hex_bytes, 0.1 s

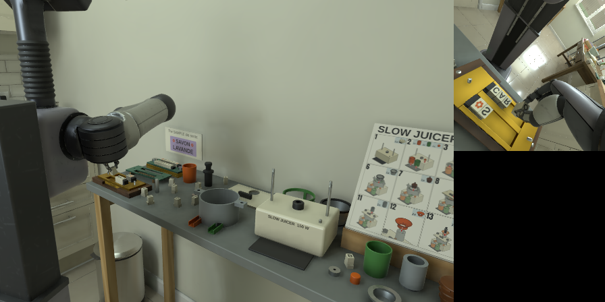R -432 412 1163, 11 99 13, -62 17 -77, 6, tips 13 26 105, 14 51 106, 5 38 53, -8 36 47. Base. Camera 1331, 1 28 96, 100 -2 0

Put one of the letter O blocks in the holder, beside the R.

811800811800800800FFF800800800800800800800800800800800800800800800
